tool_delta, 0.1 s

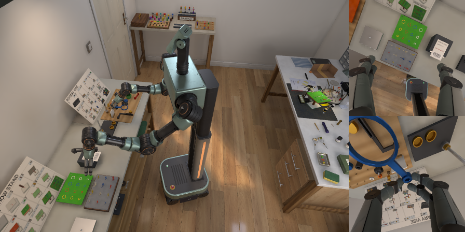R -486 1217 1183, -56 83 6, -38 -20 -90, 10, tips 0 -15 145, 12 17 147, -12 8 144. L -483 1060 589, -29 96 -7, -24 0 97, 126, tips 0 75 145, 12 -74 147, -12 -74 147. Base. Camera 1384, 0 75 66, 100 0 0

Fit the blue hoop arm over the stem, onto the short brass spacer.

R493537498482507472490t500513495i500484494m500496498 L500500500 B500500500
